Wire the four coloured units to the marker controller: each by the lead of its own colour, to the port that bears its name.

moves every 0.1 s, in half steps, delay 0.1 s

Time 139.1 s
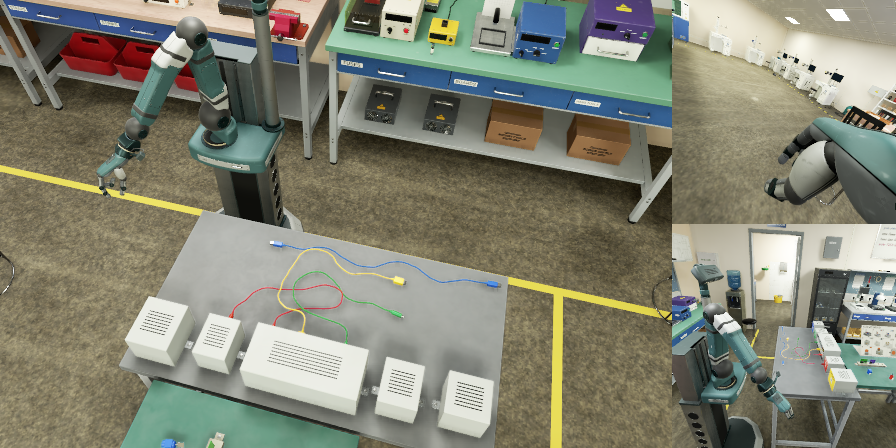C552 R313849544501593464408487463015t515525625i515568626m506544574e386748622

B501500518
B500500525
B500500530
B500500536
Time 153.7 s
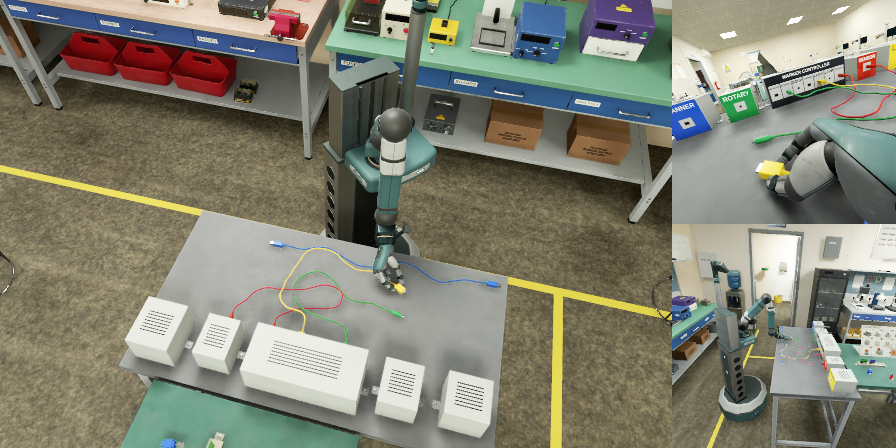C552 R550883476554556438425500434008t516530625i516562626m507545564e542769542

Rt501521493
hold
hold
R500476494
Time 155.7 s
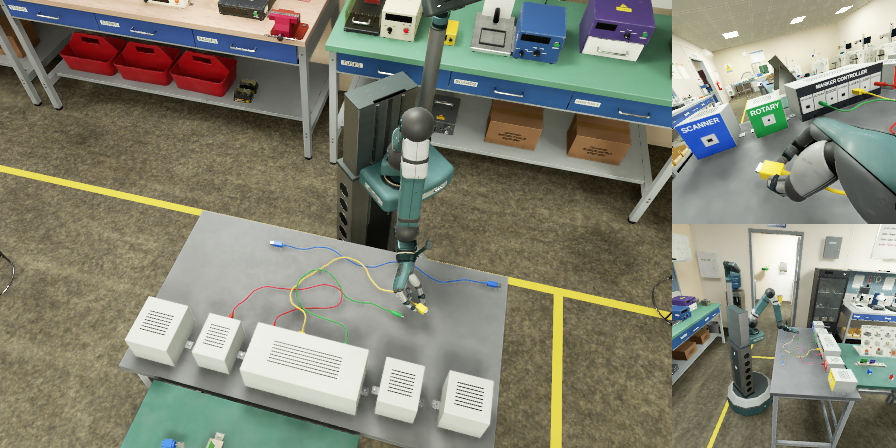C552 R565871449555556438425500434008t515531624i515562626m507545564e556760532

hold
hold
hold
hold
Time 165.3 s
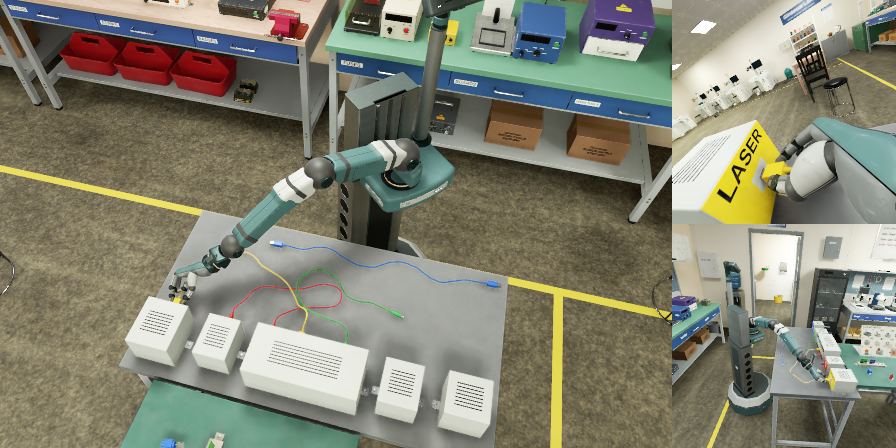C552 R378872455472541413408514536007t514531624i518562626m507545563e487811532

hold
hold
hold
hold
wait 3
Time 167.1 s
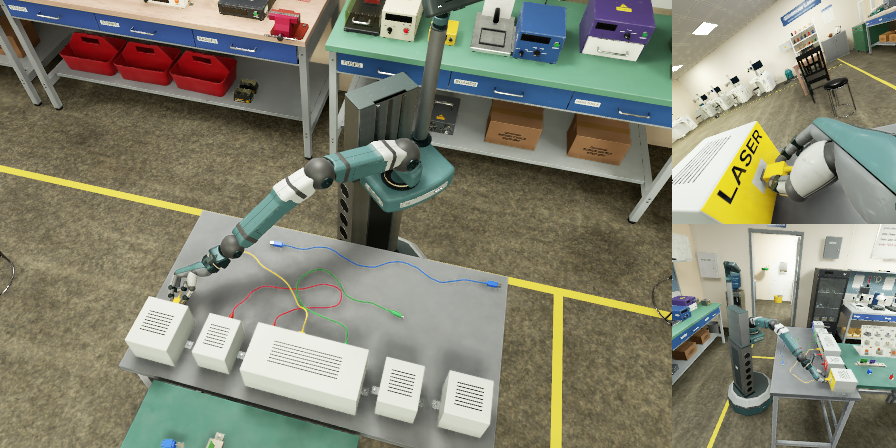C552 R377872454472540413407512536007t513532624i518562626m507545563e487811532

hold
R499500496
R499498496500500500500
R499500497
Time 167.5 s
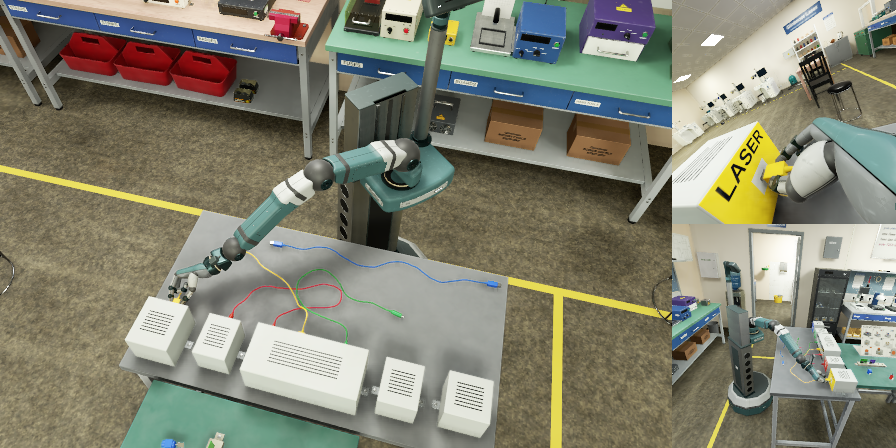C552 R377873454470537412407509535007t513532624i518562626m507545563e487813532

R499500497
hold
hold
R499500497494502494500
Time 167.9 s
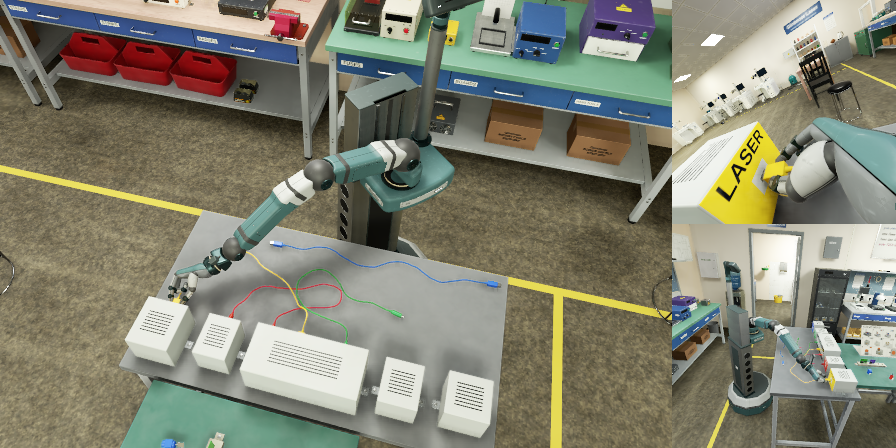C552 R377873454470537412407509535007t513532624i518562626m507545563e487813532

R498500495489506490500
R498500495492504493500
hold
hold
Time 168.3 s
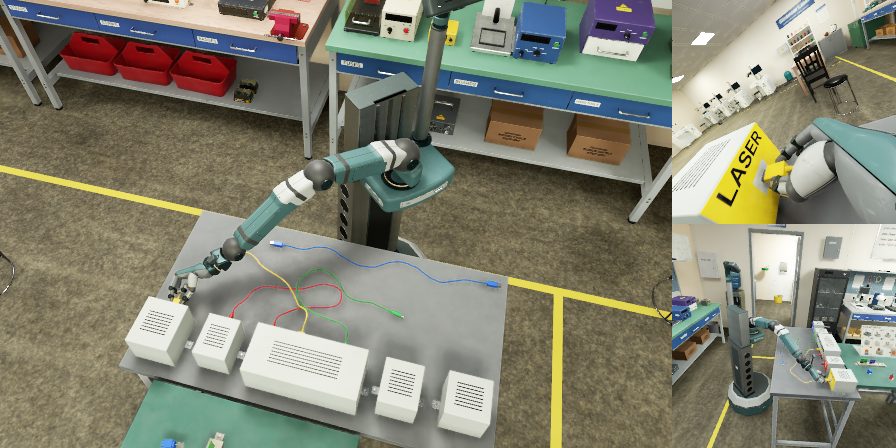C552 R377873454470534411408515537007t512532624i518562626m507545562e487813532

R498500495491504495500t506529488i503469486m500500501
R496502494486506491500t508539481i506461478
R499502491489504494500t509539480i506460477
R502500488t510540480
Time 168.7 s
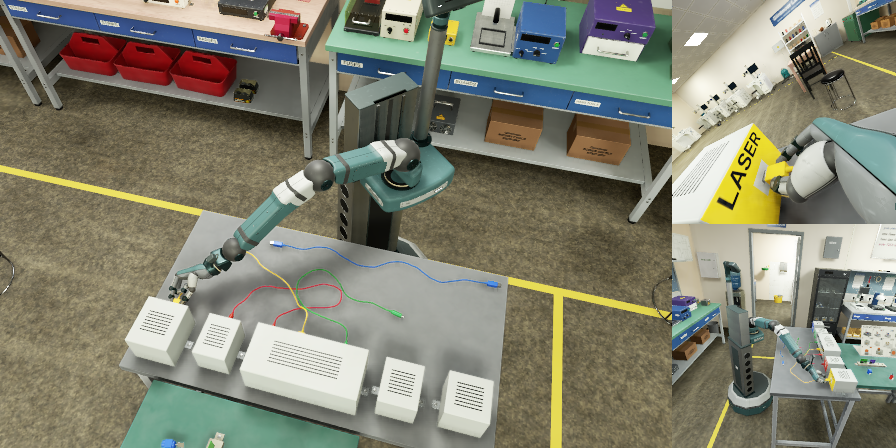C552 R377873454469530410410521538006t510532624i516561625m507545563e487813531

R500500487m500500499
R498500487
hold
hold
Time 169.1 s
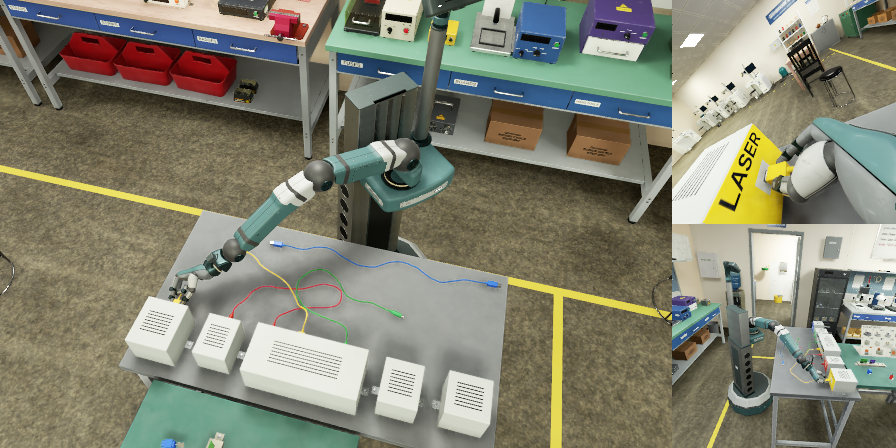C552 R377873453468529410410522538005t509533623i516561625m507545563e487814531

R501500485498500499500
R502498482496500499500
R501498479
R501498479498498499500
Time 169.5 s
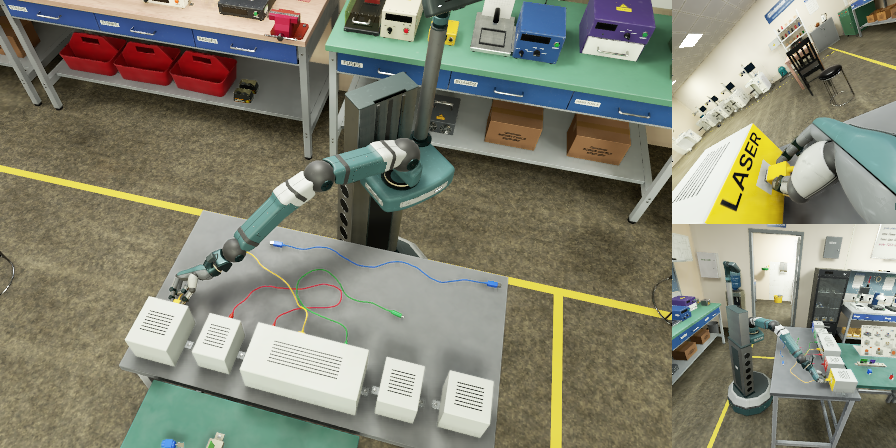C552 R377872453468528409411523538005t508533623i516562626m507545562e487813531

R501500479
hold
R501500479
hold
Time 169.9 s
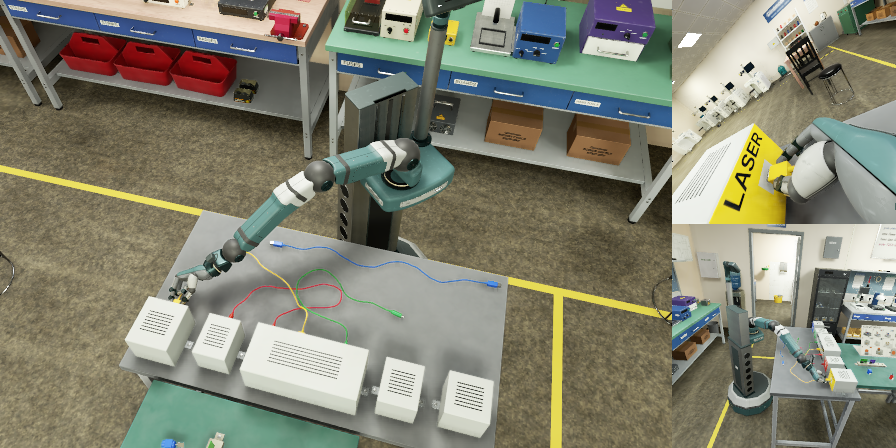C552 R377872453468528409411524538005t507534623i516562626m507545562e487814531

R501502479
R502502477498498499500
R500500475496500499500
hold
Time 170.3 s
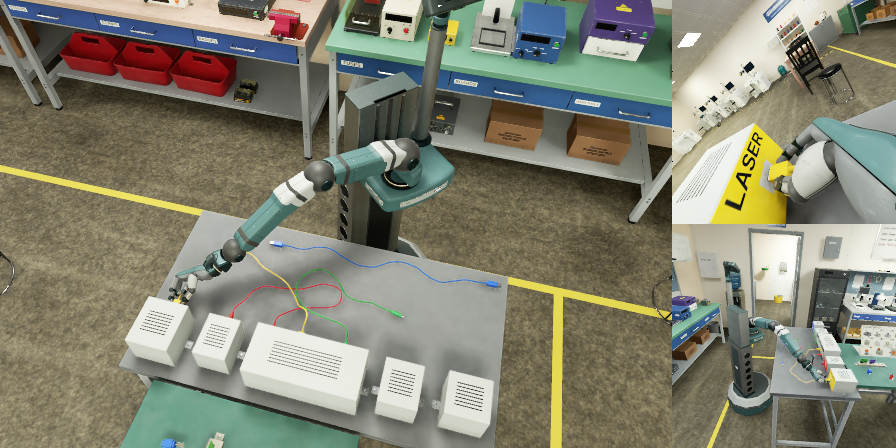C552 R377872452469527409411525538004t507535622i516562626m507545562e487814531

hold
hold
R500502475499498502500
R499500472
hold
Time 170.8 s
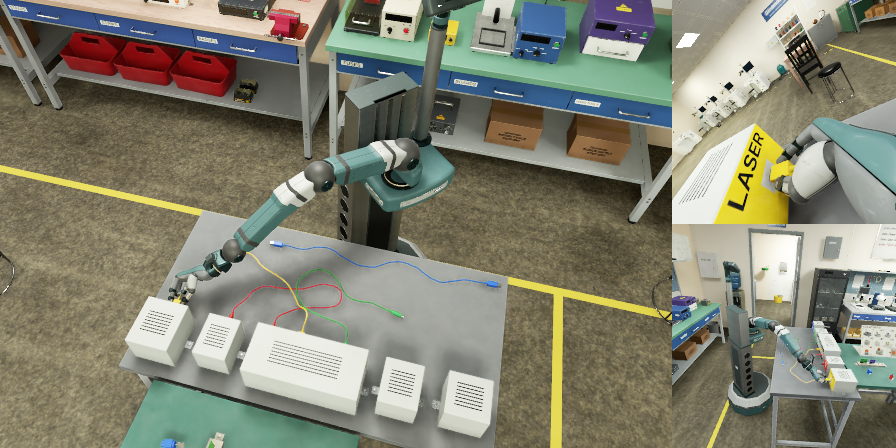C552 R377872452468527409411525538004t506535622i516563626m507545562e487814531

R500504477502498501500
hold
R504506482500498500500
R503506484
R502502488
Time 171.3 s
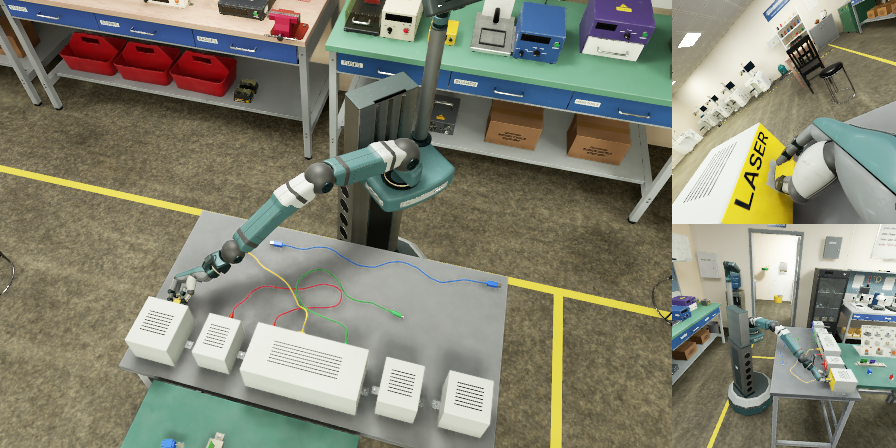C552 R377871450469527409411525538004t505535622i517562626m507545562e487815530

R498500493500500500500
hold
hold
R501500492t514537482i507459477
Rt513528489i505468485m500500503
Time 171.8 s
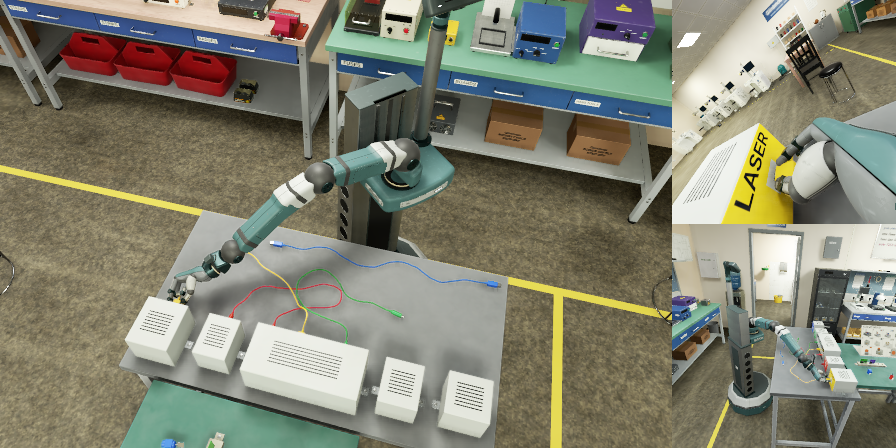C552 R377871450469527409411525538004t505535622i517562626m507545562e487815530

R498500493t511508498i501488495m500499506
R501500492t510494502i499503499m499499510
Rt511492502i499505500m499499506
Rt508492502i499505500m500500504
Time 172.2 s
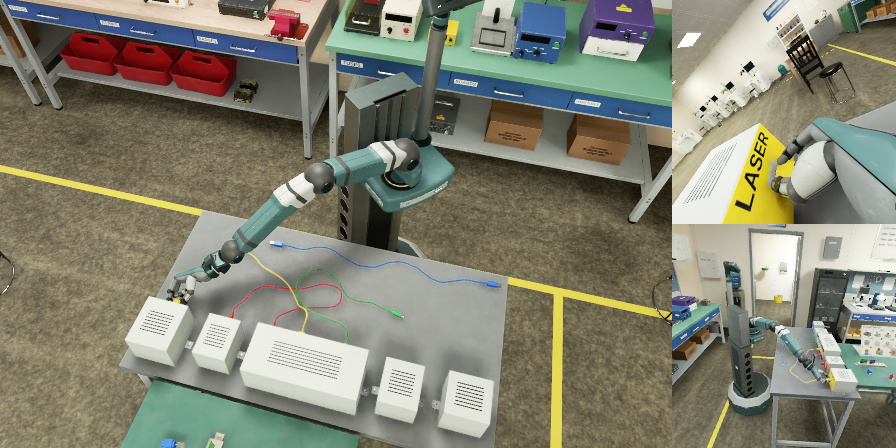C552 R377871450469527409411525538007t512532623i516564625m506543570e487815530

Rt506492501m500500503
Rt506492502i500501500
Rt505492501i500499500
Rt505492502
R499500497502500501500t505492502
R500500506511498498500t505492502
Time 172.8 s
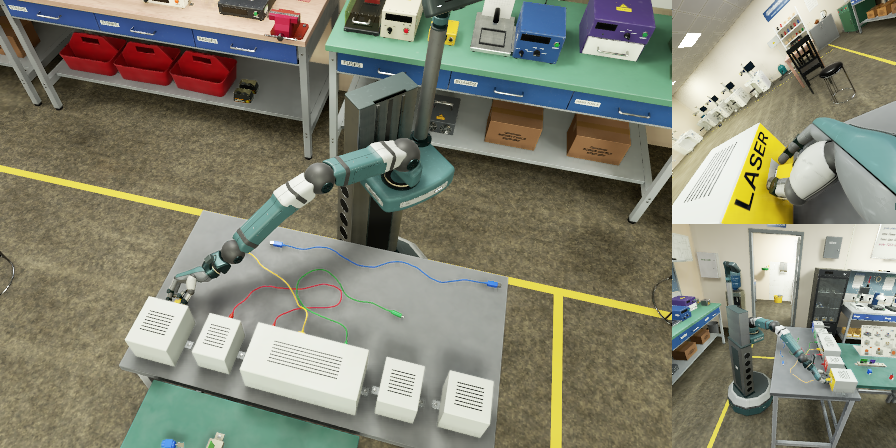C552 R377871450469527409411525538012t515528623i515568625m506543574e487815530

R502502518518496496500t505492502
R504504525523496495500
R503502527525494494500t498501500
R503502522526492492500t496505499
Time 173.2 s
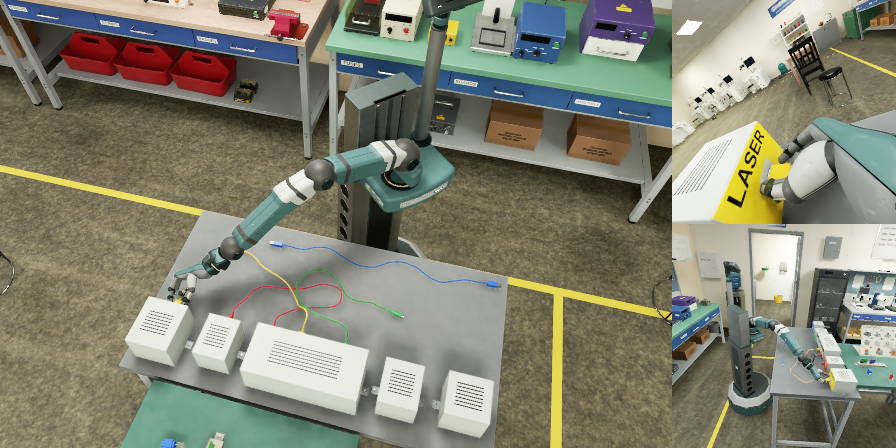C552 R378872453472538412410522538020t520521626i515568625m506543574e487811531

R500500517528490493500t496505499
R500502513529488491500
R499502508527488490500
R501500504517492493500
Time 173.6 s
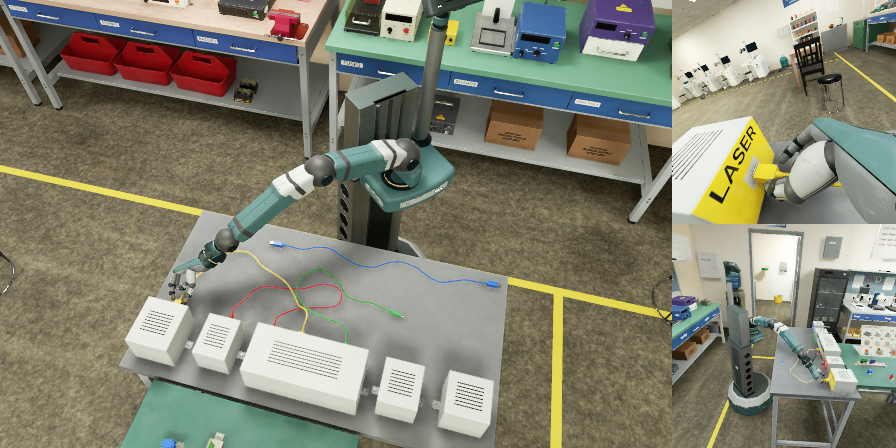C552 R378873457480557420409519536015t516525625i515568625m506543574e487809533

hold
hold
hold
R500500500t500506500i500495500
hold
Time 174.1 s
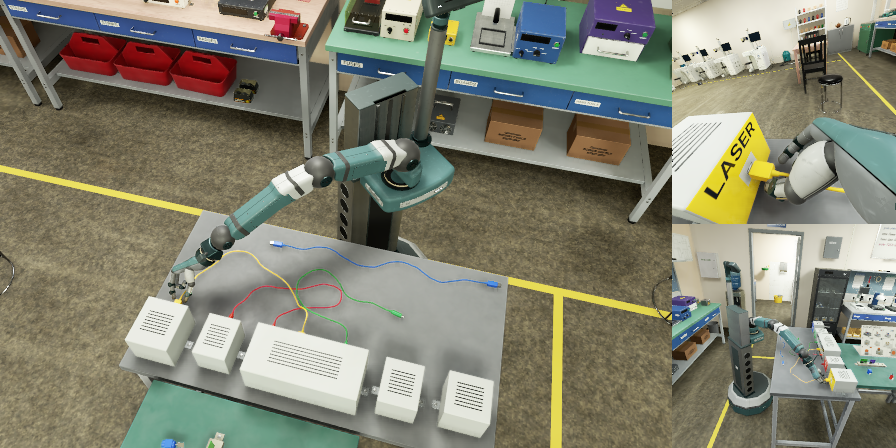C552 R378873458485563424408519534015t515525625i515568625m506543574e487810533

Rt500506500i500495500
Rt500501500i500495500
Ri501495500
Ri501495500
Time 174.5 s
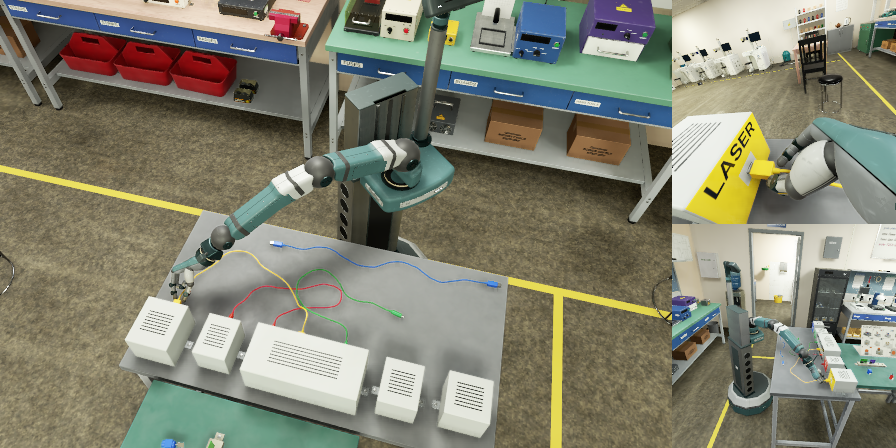C552 R378873458485563424408519535006t515531625i515562626m506543574e487810533

Ri501495500
Ri500495500
hold
Rt501509498i501495498
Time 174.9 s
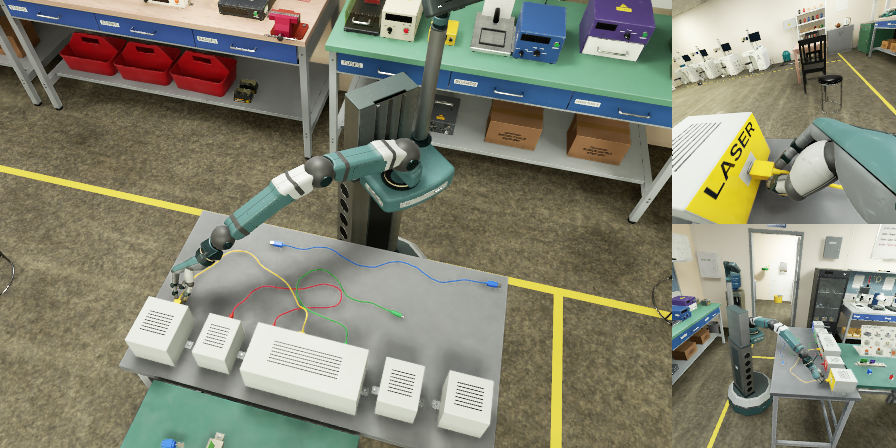C552 R378873458485563424408519535005t515530625i516556626m506543574e487810533

Rt501513496i501492496m500500497
Rt501511497
Rt501509498i501492498m500500497
Rm500500497
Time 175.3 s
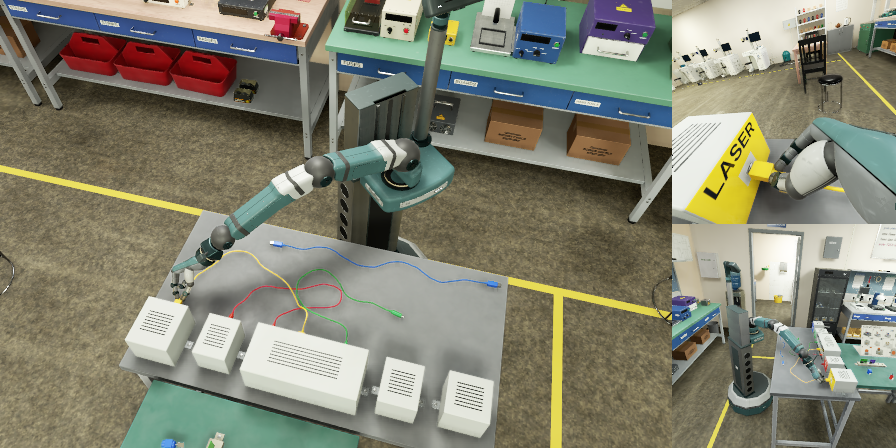C552 R378873458485563424408519535000t515535624i516554625m506543572e487810533

Ri501492497m500500497
Rt501509498i501491497m500500497
hold
Ri502490497m500500497
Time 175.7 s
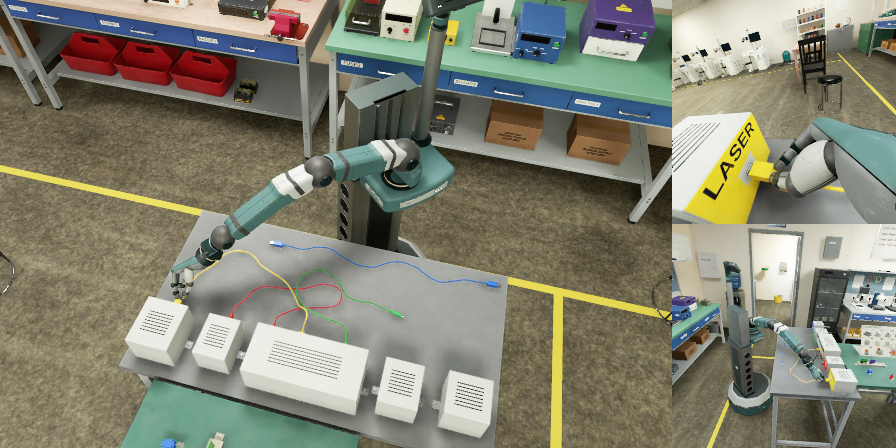C552 R378873458485563424408519535000t515536624i516554625m506543568e487810533

hold
R502500494t502512496i502487495m500500497
R502498488500498500500t502514495i502485494m500501498
R503498484t502516494i503483493m500501498
R505498480t504518494i504481492
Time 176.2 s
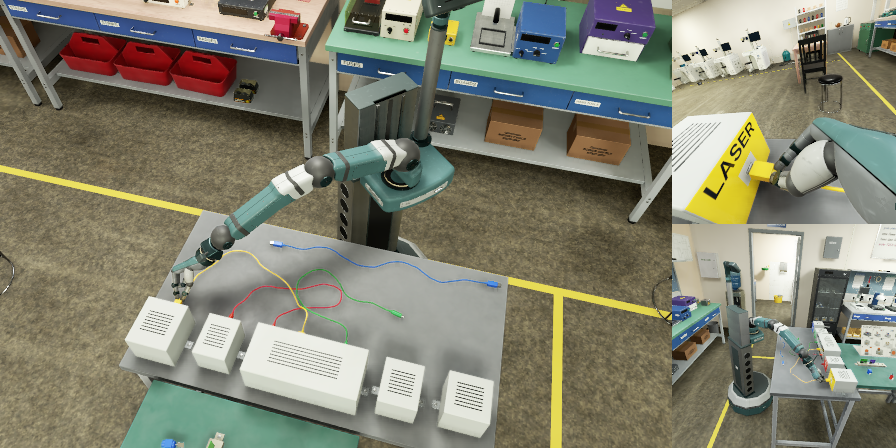C552 R378873458485563424408519534000t514537624i516554626m506544564e487811533

R504498482499498502500t504519493i504478491m500501499
Rt504520492i504477490
R503500484i505476489
R505500485500498500500t504520492
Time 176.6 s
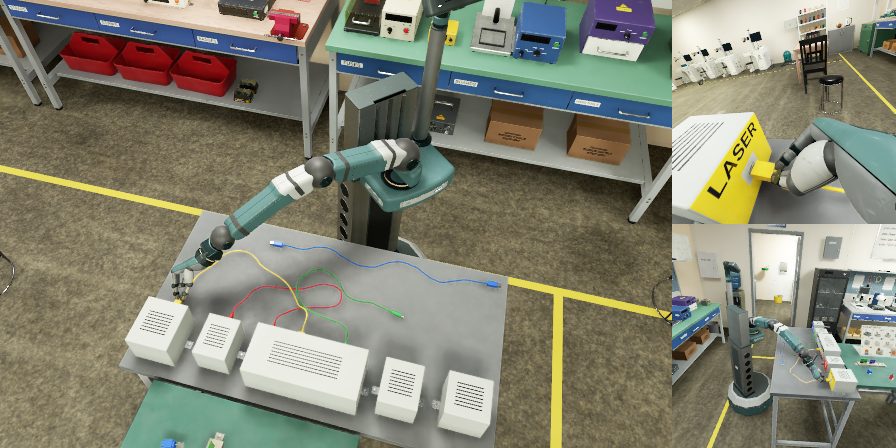C552 R378873458485563424408519534000t513538624i516555626m506545563e487811533

hold
R504500482
R504496478
R502494475
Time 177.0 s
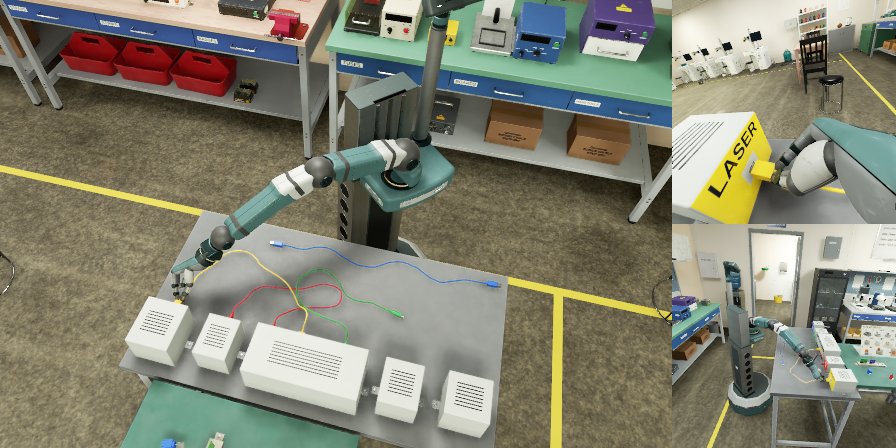C552 R379873458485563424408519534000t513538624i516555626m506545563e487811533

R502494475
hold
hold
hold
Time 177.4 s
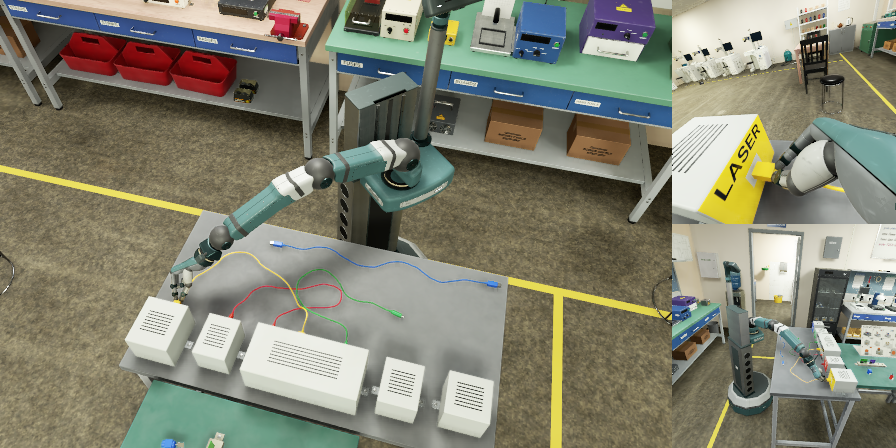C552 R378872457485563424408519534000t513539624i516555626m506545563e487812532

R503504484t504517494i504478491m500500501
R504504489t503506497i502490495m500499505
R503506491t503494500i500504498m500498508
R502506494500500500500t502490501i499509499m500499508
R503504499t502489501i499509499
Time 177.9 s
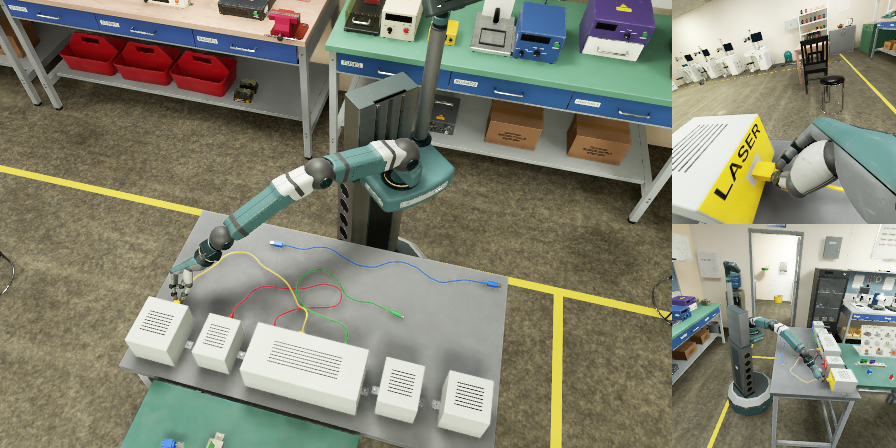C552 R378872456485563424408519533000t514537623i516558625m506544569e487812532

R502500505t502490501i499509500m500500503
R501496515500502500500t501494501i499506501m500500502
R502486524t500500501i500501501
R505480534500504500500t500502500i500498500
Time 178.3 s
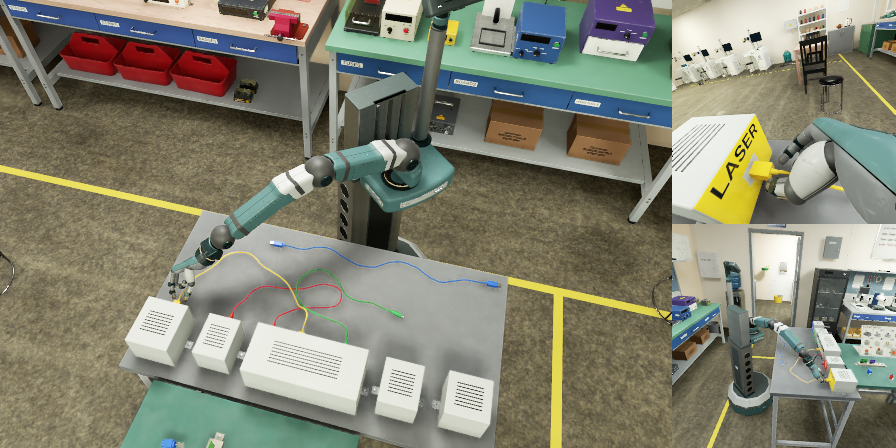C552 R379871458485563424408519534015t515526625i515568625m506544574e487810533

R509480541500504500500i500497500
R513478549500506500500
R514480550500506500500
R511488529
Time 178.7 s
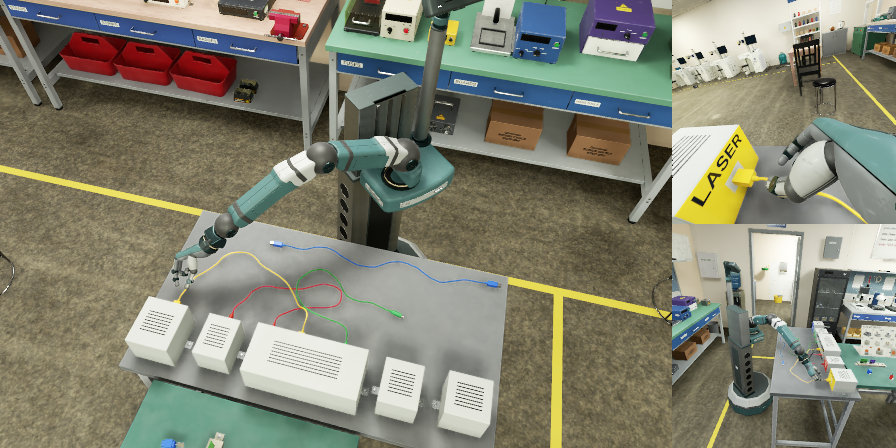C552 R380867468482563424409519538011t516529624i515565626m506544574e489799537

R503496510
hold
R500500500
hold
Rt499496501i499506501
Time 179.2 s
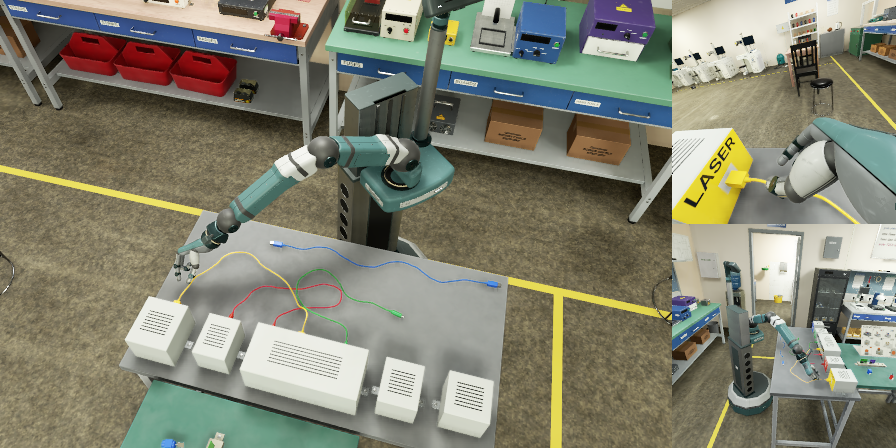C552 R381866471481563425410519538011t516529624i515565626m506544574e490795539

Rt499484502i499519502
Rt500470501i500532500
Rt500466498i501532497
Rt500475497i501521496
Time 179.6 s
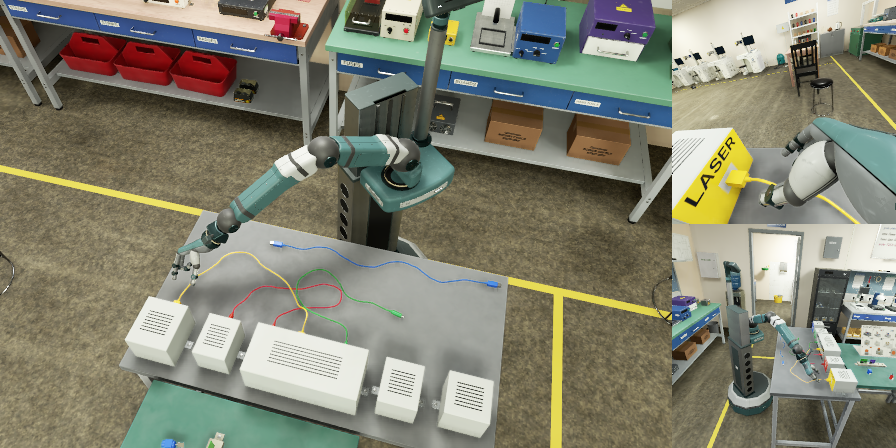C552 R381866471481563425410519538046t515507627i514591627m506544574e490795539

Rt500487497
hold
hold
R542492496502492505500t500510501i500494501
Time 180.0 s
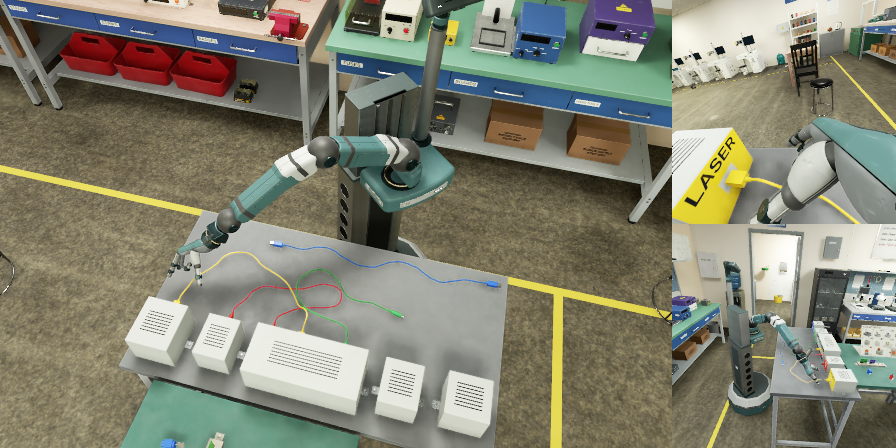C552 R381866470481563425410519538072t515488623i515605624m506544574e490795539

R586484492504486512500t500511501i500489501
R607478491505482517500t500513500i500487501
R606482488505482515500t500510496i500487493
R603484485505482515500t500512489i500487486
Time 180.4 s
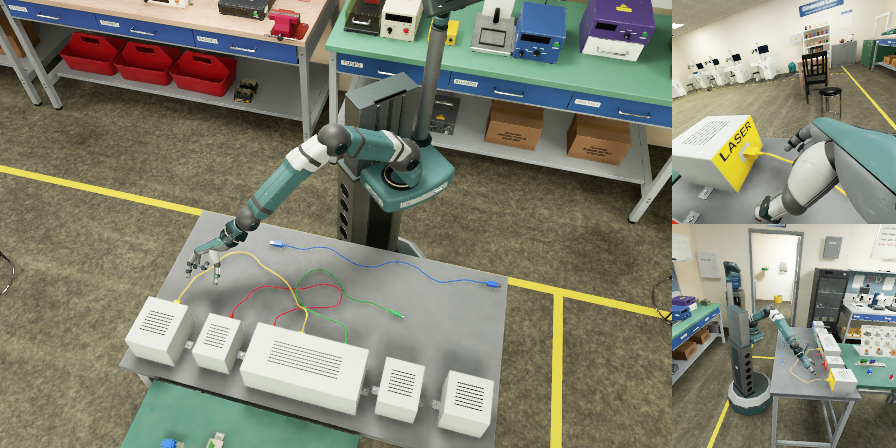C552 R399863469483563425405509529051t515502624i515592625m506544574e498783540

R605484484505480515500t501512484i501488484
R607484485506480513500t501510487i501490490
R605488484506480513500t501512492i501490496
R605490484508480513500t501510497i501492499
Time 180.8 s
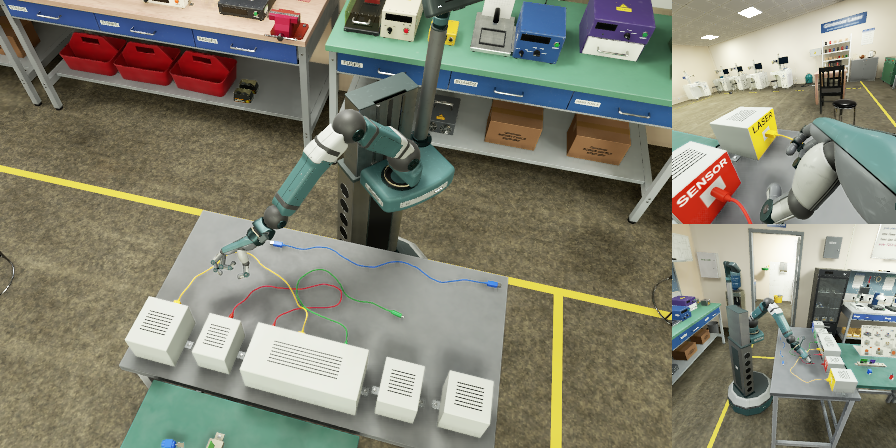C552 R421859467486565425401497516028t516517608i516575608m506544574e509771542

R605492484509480512500t501505499
R607492485509480510500t500501500
R608494483509478510500i500499500
R608496483509478510500t500502500
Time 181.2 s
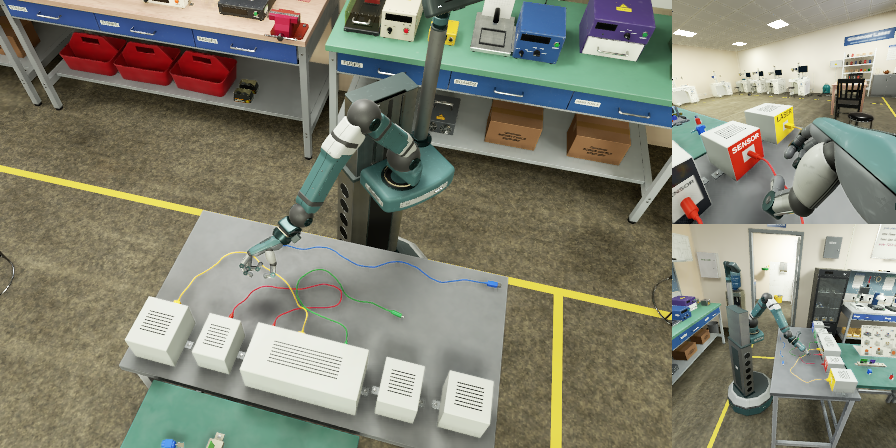C552 R443858465491568428401488501018t517524607i517569608m506544574e520763544

R608500483509476510500t500502499i501495499
R607502485509476510500t500502500i500499500
R605502484510476508500i500501500
R605504484510476508500
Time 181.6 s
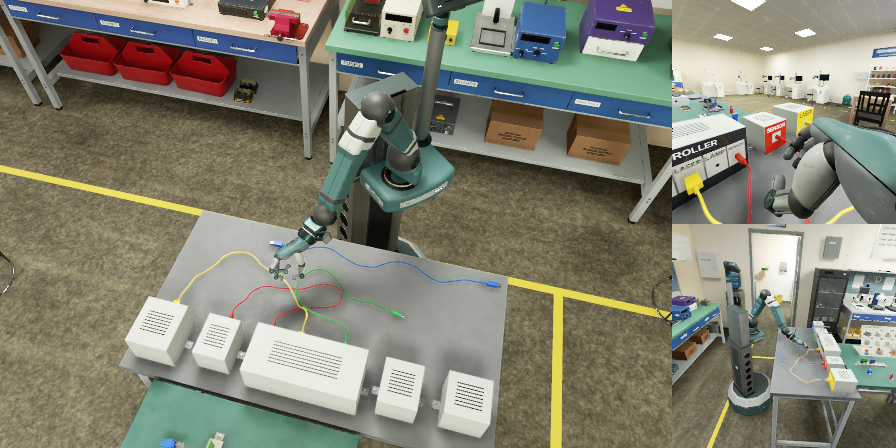C552 R466858463498573432403481483015t517526606i517566608m506544574e529758546

R605508484511474506500
R605510484513474507500
R603514483513472507500
R603518485513472507500
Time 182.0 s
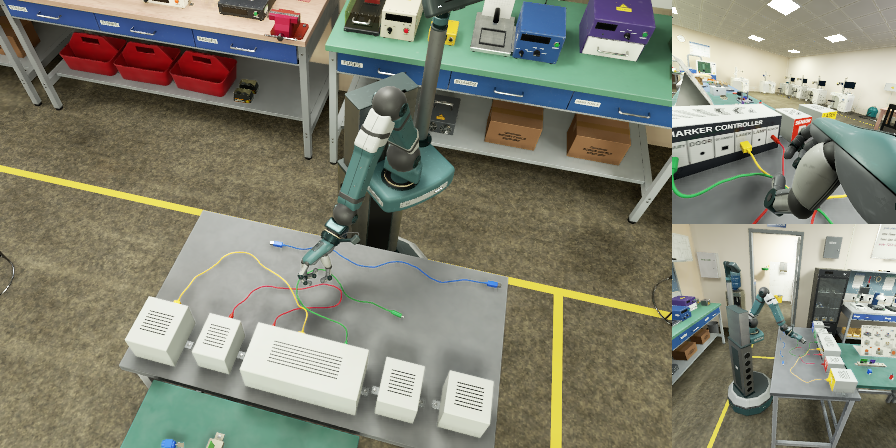C552 R488860461506578438410478463015t517526607i517568608m506544574e538755547

R601520484513472505500
R601522484513472505500
R601526484515470505500
R601528484515470505500
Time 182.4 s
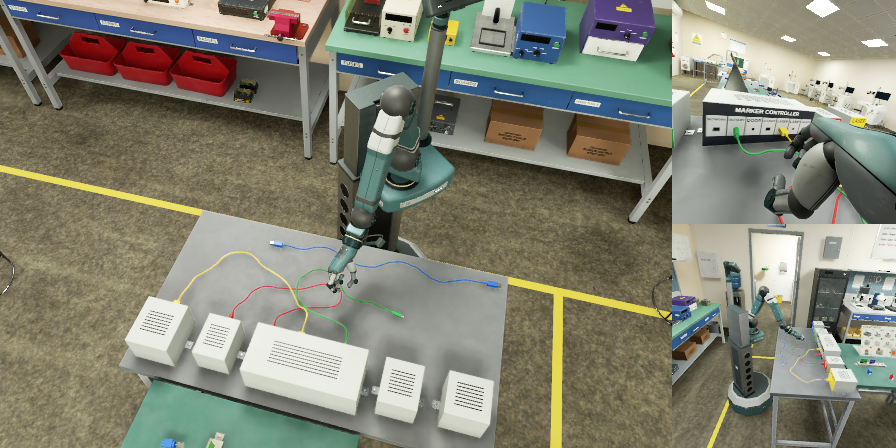C552 R509865459514585448421478443015t517526607i517568608m506544574e543754547

R600528486516470503500
R600528486515468505500
R602530487515468505500
R600530486515468505500
